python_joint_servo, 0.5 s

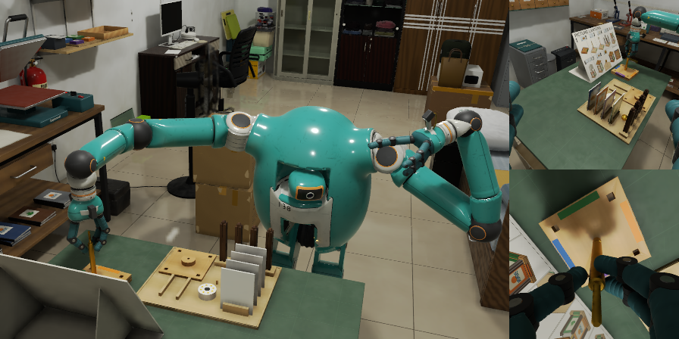R joints 83 77 -59 67 -88 93 37, 552 -472 143, 1 1 -100, -89 46 -1, 10, tips 0 -15 145, 12 8 144, -12 15 147. L joints 35 60 63 142 -60 89 -71, 279 247 414, 59 -75 -29, -78 -62 2, 126, tips 0 75 145, 12 -74 147, -12 -74 147. Torso joints 451. Base. Camera 1491 263 873, -88 -27 -40, -31 95 4
right.servo_j([1.451, 1.341, -1.023, 1.167, -1.539, 1.630, 0.643])
right.gripper.move(0.010)
right.move_thumb(0.000, -0.015, 0.145)
right.move_index(0.012, 0.008, 0.144)
right.move_middle(-0.012, 0.015, 0.147)
left.servo_j([0.602, 1.052, 1.094, 2.477, -1.051, 1.558, -1.243])
left.gripper.move(0.126)
left.move_thumb(0.000, 0.075, 0.145)
left.move_index(0.012, -0.074, 0.147)
left.move_middle(-0.012, -0.074, 0.147)
torso.move(0.451)
base.move(0.000, 0.000, 0.000)

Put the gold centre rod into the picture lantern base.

right.servo_j([1.437, 1.343, -1.001, 1.192, -1.545, 1.629, -0.509])
right.gripper.move(0.006)
right.move_index(0.012, 0.001, 0.142)
left.servo_j([0.601, 1.051, 1.094, 2.477, -1.051, 1.558, -1.244])
